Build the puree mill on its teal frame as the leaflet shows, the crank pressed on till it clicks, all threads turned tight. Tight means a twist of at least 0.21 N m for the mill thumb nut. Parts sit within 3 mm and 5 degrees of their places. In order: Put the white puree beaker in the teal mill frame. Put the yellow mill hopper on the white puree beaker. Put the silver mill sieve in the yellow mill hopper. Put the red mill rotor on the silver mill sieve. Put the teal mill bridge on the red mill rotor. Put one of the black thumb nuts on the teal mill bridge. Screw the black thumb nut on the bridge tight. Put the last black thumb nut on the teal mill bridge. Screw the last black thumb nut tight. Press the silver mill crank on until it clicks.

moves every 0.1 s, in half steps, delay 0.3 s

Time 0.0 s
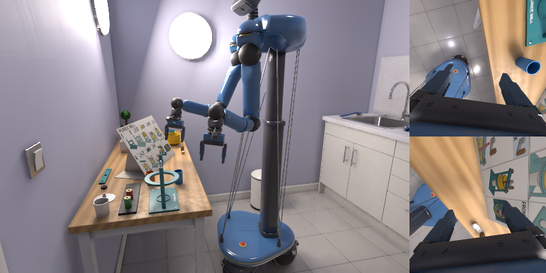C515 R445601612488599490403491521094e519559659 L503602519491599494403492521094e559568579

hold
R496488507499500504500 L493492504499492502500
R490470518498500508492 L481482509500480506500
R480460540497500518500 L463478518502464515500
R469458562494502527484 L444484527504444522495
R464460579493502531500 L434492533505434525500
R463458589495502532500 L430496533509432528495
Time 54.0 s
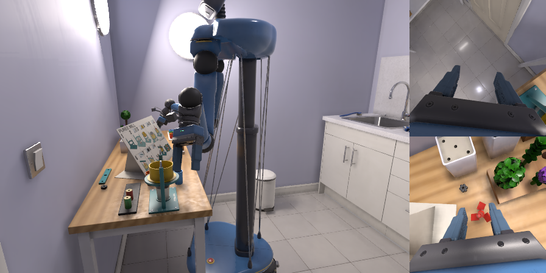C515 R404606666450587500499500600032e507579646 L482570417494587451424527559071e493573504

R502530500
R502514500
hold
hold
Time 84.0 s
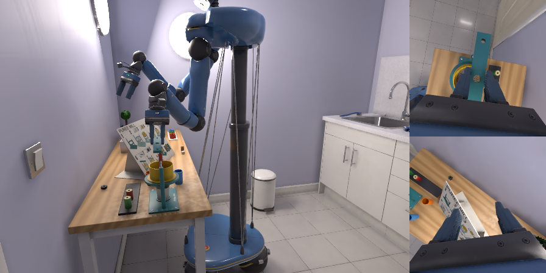C515 R383528579461587471418481554070e452532632 L450568478508588454402498480030e485561557

hold
hold
hold
hold
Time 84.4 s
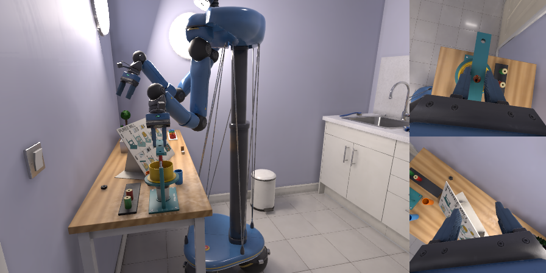C515 R383528579461587471418482554070e452532632 L450570479509588454402500480030e486561559

hold
L498498502
hold
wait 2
L501512506500502500500
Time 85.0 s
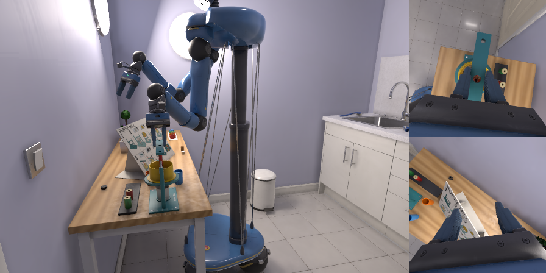C515 R383528579461587471418482554070e452532632 L450570479509588454402500480030e486561559

L499526510
L499538508
L499544504
L500540502502500500500
L500532500
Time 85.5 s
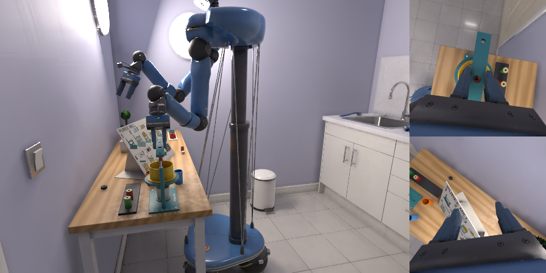C515 R383528579461587471418481554070e452532632 L450574480509588454402500481030e488562562

L500524500500500500500
L502518500
hold
hold
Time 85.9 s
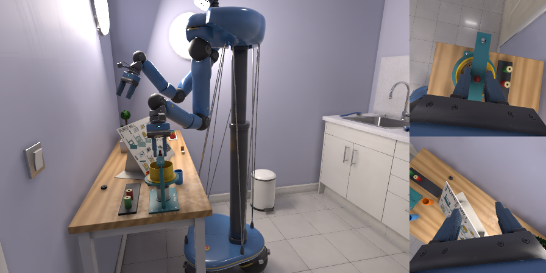C515 R383528579461587471418482554070e452532632 L450582480509589455402500481030e490562565

L500502502
hold
L500502500500500500512
hold
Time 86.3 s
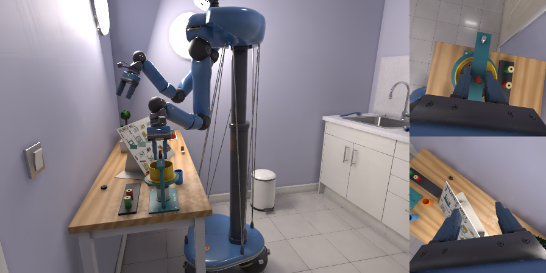C515 R383528579461587471418481554070e452532632 L450584480509588454402500481030e490562565

hold
hold
hold
hold
L500496500
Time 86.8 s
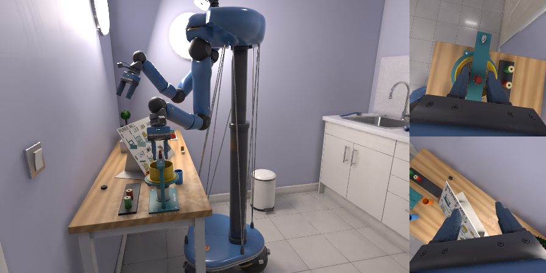C515 R383528579461587471418482554070e452532632 L450584480509588454402500481042e490562566

L500478500
L500456500
L500442500
L498436500501496504500
L488438500502484516500
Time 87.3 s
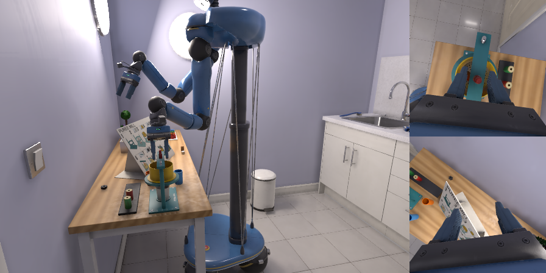C515 R383528579461587471418481554070e452532632 L450581480509588454402500481042e489562564

L474448500500470530500
L457468502502458541500
L445488502505450549504
L437504501508446552500
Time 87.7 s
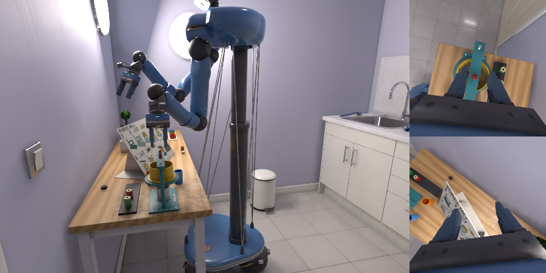C515 R383528579461587471418481554070e452532632 L448567480505589455404491473042e484561558

L435516502510446552508
L435526502512446552500
L435534504517444551500
L436542507519444549500
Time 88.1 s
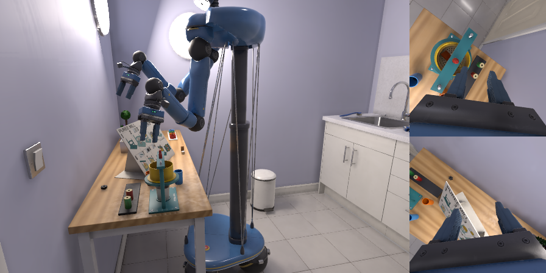C515 R383528579461587471418481554070e452532632 L434566481486590458436459435050e482561555

L436550507521444546500
L438560509526442542500
L438570511526440540503
L439580513529440539500
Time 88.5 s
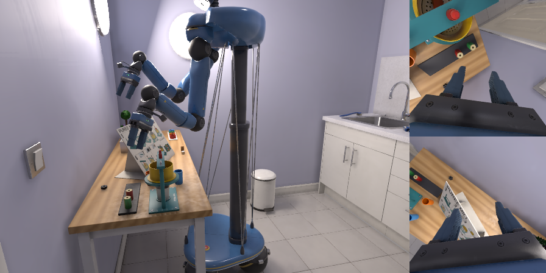C515 R383528579461587471418481554070e452532632 L419576482471587461486456411050e483561558

L441586515531440535500
L442586520534438527500
L444582526535436523500
L443570530536436517500
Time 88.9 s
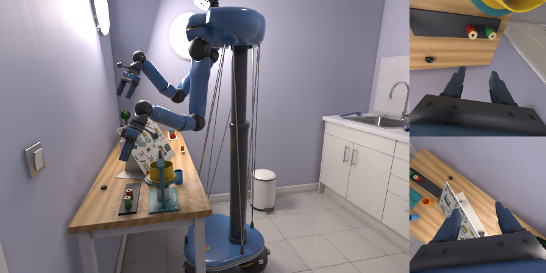C515 R383528579461587471418481554070e452532632 L405593484463586465538480410051e483561559

L444560536539436512500
L445544542540434504500
L448530547539434498500
L448516551538434491500
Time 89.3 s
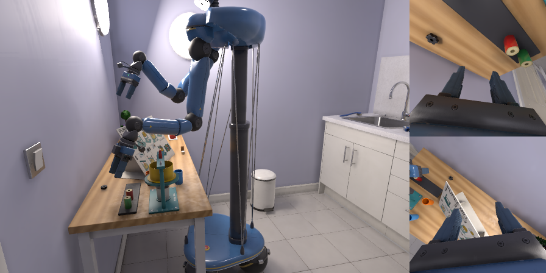C515 R383528579461587471418481554070e452532632 L394607490466589471574506433053e476560555

L449508555537436485500
L451508555533436481500
L456512552528438478500
L468516540519454483500
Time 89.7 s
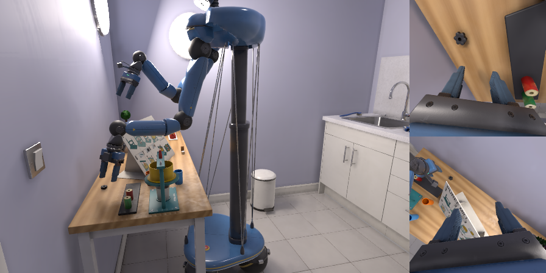C515 R383528579461587471418481554070e452532632 L381614502484598487598515487053e460555549

L480520525512472490500
L492514513507486495500
hold
hold
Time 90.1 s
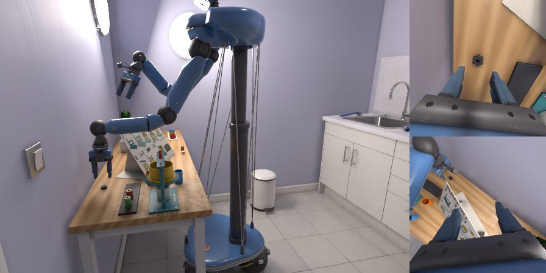C515 R383528579461587471418482554070e452532632 L373617510499600498598501522053e445547545

hold
L502516498500500502497
L503534496500500502489
L502542498
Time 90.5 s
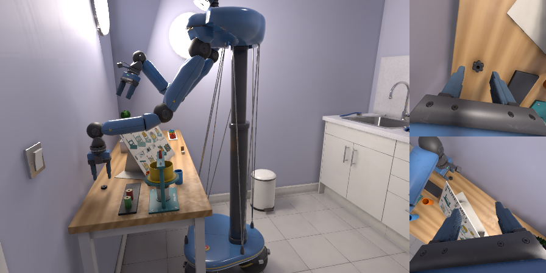C515 R383528579461587471418481554070e452532632 L373618511500600500597500526053e444546544

L500544498500500500496
L502538500
L502524500
L500510500
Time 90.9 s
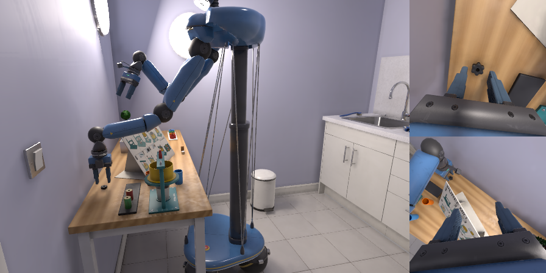C515 R383528579461587471418482554070e452532632 L373625511500600500597500526041e443545543

hold
hold
L500500502500500500476
hold
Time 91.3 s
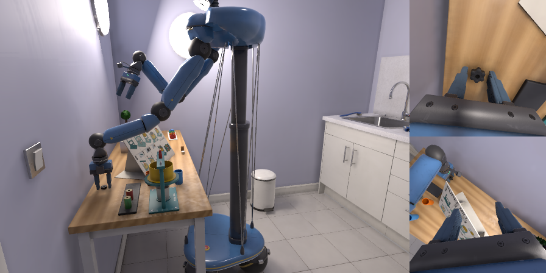C515 R383528579461587471418482554070e452532632 L373630511500600500597500526041e441544543

hold
hold
hold
hold
hold
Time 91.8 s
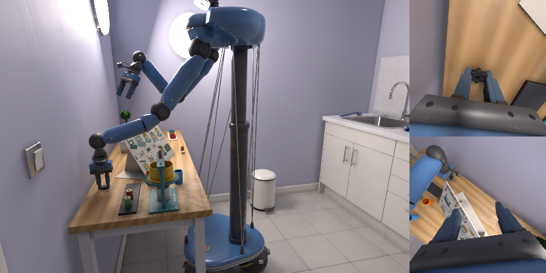C515 R383528579461587471418482554070e452532632 L373630511500600500597500526027e441544543

hold
L500476500500498502500
L500456498497494506500
L498454498494482515500
L498458500490468527500
L498464500489462533500
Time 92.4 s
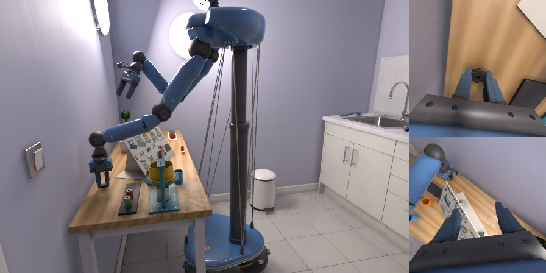C515 R383528579461587471418482554070e452532632 L373624511496600498595504530027e444546544

L496468497491460535500
L495466493495460536500
L496462489499460534500
L497450479503458531500
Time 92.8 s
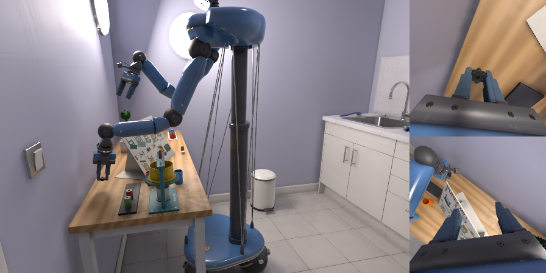C515 R383528579461587471418482554070e452532632 L372617510477597488582526551027e458554551

L500440472506456527500
L508436463511454522500
L513438455513452518500
L517440454516452515500
